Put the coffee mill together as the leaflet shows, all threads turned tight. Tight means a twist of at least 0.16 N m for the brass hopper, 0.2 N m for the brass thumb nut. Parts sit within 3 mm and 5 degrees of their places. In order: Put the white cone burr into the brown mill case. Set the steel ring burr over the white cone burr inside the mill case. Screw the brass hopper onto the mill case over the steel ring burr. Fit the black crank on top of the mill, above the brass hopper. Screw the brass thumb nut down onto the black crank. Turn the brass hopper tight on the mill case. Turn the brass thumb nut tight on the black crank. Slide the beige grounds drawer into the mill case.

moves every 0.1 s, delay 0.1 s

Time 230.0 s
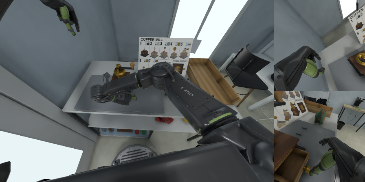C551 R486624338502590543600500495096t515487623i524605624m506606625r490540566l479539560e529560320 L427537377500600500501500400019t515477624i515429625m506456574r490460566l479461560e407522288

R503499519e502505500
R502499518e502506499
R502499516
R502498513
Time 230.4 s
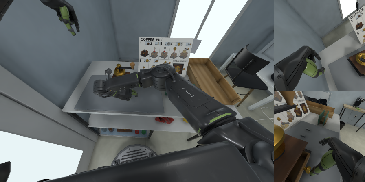C551 R486624347502591542600500495096t515487623i524605624m506606625r490540566l479539560e530562320 L427537377500600500501500400019t515477624i515429625m506456574r490460566l479461560e407523288

R502499508
R501499502
hold
hold
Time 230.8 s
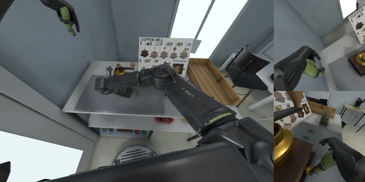C551 R487624350502591542600500495096t515487623i524605624m506606625r490540566l479539560e530562320 L427537377500600500501500400019t515477624i515429625m506456574r490460566l479461560e407523288

hold
hold
R500500499
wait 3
R501499500
R501499501
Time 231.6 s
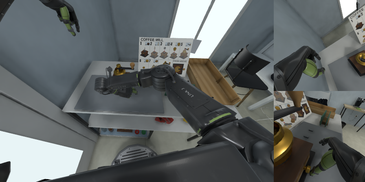C551 R486624350502590543600500495096t515487623i524605624m506606625r490540566l479539560e530562320 L427537377500600500501500400019t515477624i515429625m506456574r490460566l479461560e407523288

R501498502
R501498503e500505499
R501499503e501507499
R502500503e501506499
